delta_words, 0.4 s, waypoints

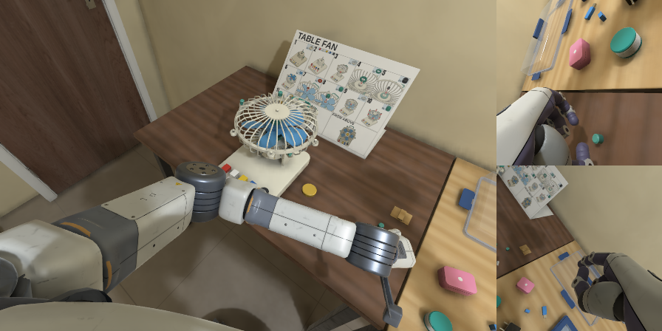R 498 205 13, 0 100 0, 29 0 96, 0, tips 33 78 94, 29 110 121, 5 41 64, -10 38 59, -22 37 54. L 306 591 197, -1 97 26, -100 1 -7, 14, tips 17 -26 107, 17 -68 108, 7 -43 74, -10 -40 66, -21 -39 59. Base. Head 17 50. Camera 630, 0 77 64, 100 0 0

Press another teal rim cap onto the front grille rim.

R right 0 tipaway 0i500499501m500499500r500500500l500500500 L left 2 down 38 away 2 tipnear 1 open 1t501500500i500500500m499500499r500500500l500500499 B500500500
